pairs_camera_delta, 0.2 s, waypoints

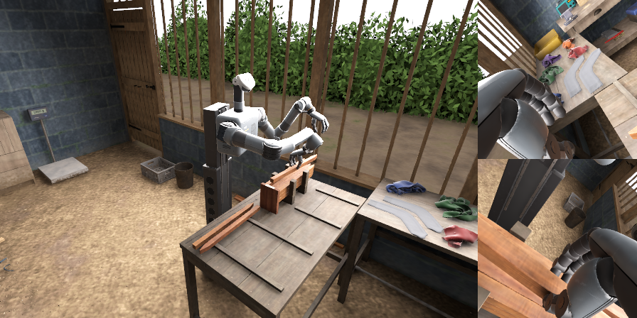R 355 47 1712, 0 90 44, -72 -30 63, 19, tips 17 30 123, 25 66 124, 6 66 124, -14 65 121. L 553 -194 1868, 15 93 32, -77 -9 63, 32, tips 17 -23 123, 26 -71 125, 6 -71 124, -15 -72 121. Base. Camera 1815, 0 -90 -44

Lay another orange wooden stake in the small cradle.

R: position x=-16 y=+18 z=+34 rotation rx=+0.1 ry=-3.9 rz=-1.9 grip=-14 thumb thumb_x=+4 thumb_y=+32 thumb_z=-14 index index_x=-2 index_y=-21 index_z=-8 middle middle_x=+0 middle_y=-9 middle_z=-3 ring ring_x=+1 ring_y=-7 ring_z=-2 | L: position x=-1 y=+0 z=-1 rotation rx=+0.0 ry=-0.2 rz=+0.0 grip=+1 thumb thumb_x=+1 thumb_y=+1 thumb_z=+0 index index_x=+0 index_y=+0 index_z=+0 middle middle_x=+0 middle_y=+0 middle_z=+1 ring ring_x=+0 ring_y=+0 ring_z=+0 | base forward=+0 left=+0 turn_left=+0.0
